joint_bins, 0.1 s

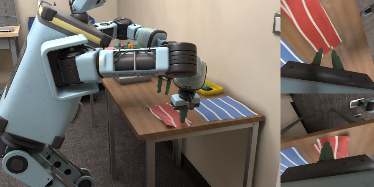R joints 127 32 -121 99 -78 50 -30, 511 -117 807, 0 26 -96, -100 1 0, 0. L joints 123 24 -105 89 -76 81 -72, 508 100 862, -16 -1 -99, -71 70 11, 29. Torso joints 385. Base. Camera -39 -1276 1381, 28 90 -34, 95 -30 -1

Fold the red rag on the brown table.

128 128 128 128 128 128 128 0 128 128 128 128 128 128 127 68 128 128 128 128
